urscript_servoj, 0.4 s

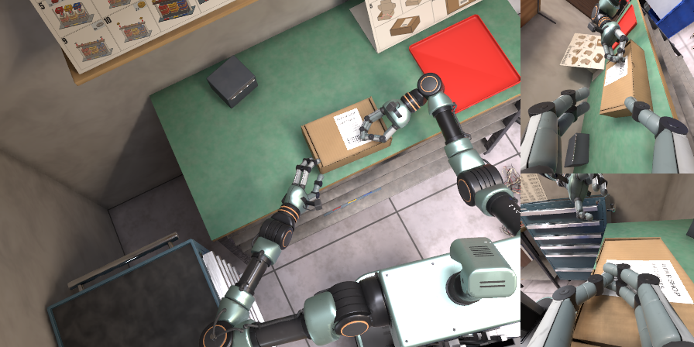R joints 43 -8 49 65 -103 0, 555 48 912, -30 89 -33, 95 30 -3, 0, tips 0 1 140, 12 3 144, -12 0 144. L joints -27 76 132 74 -7 14, 473 218 980, 70 -64 -32, -52 -14 -84, 49, tips 0 34 145, 12 -33 147, -12 -33 147. Torso joints 667. Base. Camera 9 281 2571, 30 6 -95, -23 -97 -13
servoj([0.7533, -0.1367, 0.8622, 1.1338, -1.8051, 0.0011]) # right
rq_move(255) # right
set_thumb([0.000, 0.001, 0.140]) # right
set_index([0.012, 0.003, 0.144]) # right
set_middle([-0.012, 0.000, 0.144]) # right
servoj([-0.4762, 1.3232, 2.2963, 1.2912, -0.1307, 0.2422]) # left
rq_move(155) # left
set_thumb([0.000, 0.034, 0.145]) # left
set_index([0.012, -0.033, 0.147]) # left
set_middle([-0.012, -0.033, 0.147]) # left
set_torso([0.667])
set_base([0.000, 0.000, 0.0000])

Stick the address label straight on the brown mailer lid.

servoj([0.8451, -0.1223, 0.7060, 1.1372, -1.5522, 0.0277]) # right
set_thumb([0.000, -0.002, 0.141]) # right
set_index([0.012, 0.004, 0.145]) # right
set_middle([-0.012, 0.002, 0.146]) # right
servoj([-0.4696, 1.3113, 2.2939, 1.3131, -0.1432, 0.2158]) # left
set_base([0.000, 0.000, -0.0003])
